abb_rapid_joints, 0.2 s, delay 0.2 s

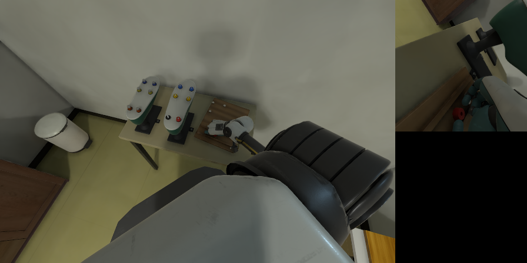R joints -20 28 100 48 -43 -61, 337 -340 14, 23 -20 -95, 66 75 0, 15, tips 17 26 106, 17 68 107, 6 43 74, -10 41 66, -22 39 60. Torso joints 441. Base. Head -33 61. Camera 45 -40 785, 40 -26 -88, -54 -84 0
MoveAbsJ [-19.7,28.4,100.1,47.7,-42.5,-60.6], vmax, fine, tool0;
g_MoveTo 14.8;
Set_thumb [17.3,25.9,106.4];
Set_index [17.4,68.0,107.2];
Set_middle [6.5,43.5,73.8];
Set_ring [-10.1,40.6,65.7];
Set_little [-21.7,38.7,59.7];
Set_torso [440.9];
Set_base [0.0,0.0,0.0];
Set_head [-33.0,61.1];

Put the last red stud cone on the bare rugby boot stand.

MoveAbsJ [-19.5,28.1,99.3,48.0,-42.2,-61.5], vmax, fine, tool0;
g_MoveTo 15.4;
Set_thumb [17.4,25.6,106.4];
Set_middle [6.5,43.6,73.7];
Set_ring [-10.2,40.5,65.5];
Set_little [-21.4,38.8,59.2];
Set_base [0.1,0.0,0.0];
